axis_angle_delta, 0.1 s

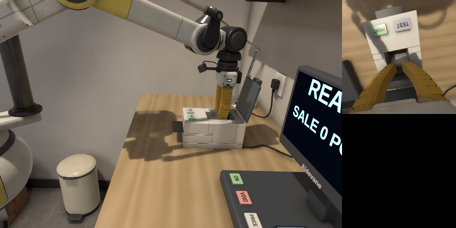R 361 685 92, 0 0 -100, -70 71 0, 16. Camera 738 43 417, -63 66 -41, 71 70 3

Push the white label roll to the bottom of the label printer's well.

position: -0.1 0.0 1.5; gripper: 1.6
